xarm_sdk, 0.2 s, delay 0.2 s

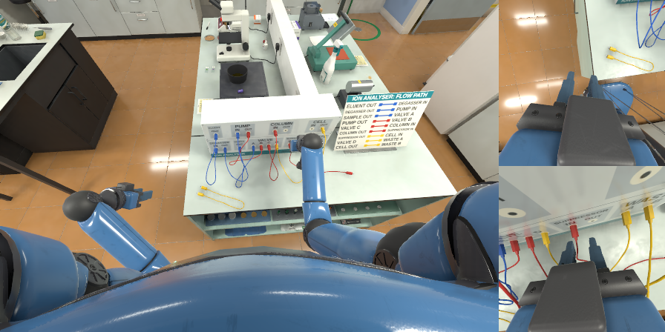R 613 -272 926, 52 -3 -85, -6 -100 0, 28. L 382 360 1026, 48 -15 -87, -30 -95 0, 30. Base. Camera 98 -5 1669, 50 -4 -87, -8 -100 0
right.set_servo_cartesian([612.6, -272.0, 925.9, 179.9, -31.5, -3.6])
right.set_gripper_position(258)
left.set_servo_cartesian([382.4, 360.3, 1025.6, -179.8, -30.0, -17.4])
left.set_gripper_position(267)
base.move(0.0, 0.0, 0.0)

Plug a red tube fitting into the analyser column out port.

right.set_servo_cartesian([564.2, -360.0, 978.1, 184.0, -32.3, -31.8])
left.set_servo_cartesian([381.9, 360.2, 1025.9, -179.8, -30.0, -17.4])
base.move(-0.1, 0.0, 0.0)
